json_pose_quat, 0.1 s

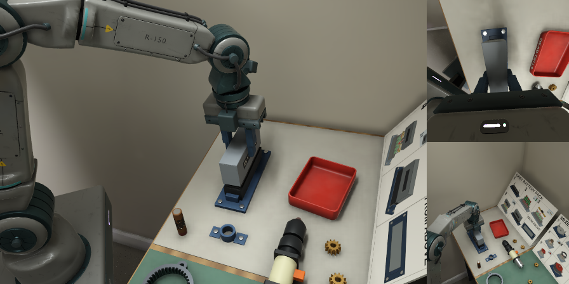R 513 20 89, 4 -3 -100, 81 -58 5, 37. Camera 385 -561 604, 10 77 -63, 97 -23 -13
{"arm": {"position": [0.513, 0.020, 0.089], "rotation": [0.023, 0.890, 0.455, 0.009], "gripper": 0.037}}

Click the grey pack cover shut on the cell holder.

{"arm": {"position": [0.513, 0.020, 0.080], "rotation": [0.024, 0.890, 0.455, 0.009], "gripper": 0.028}}
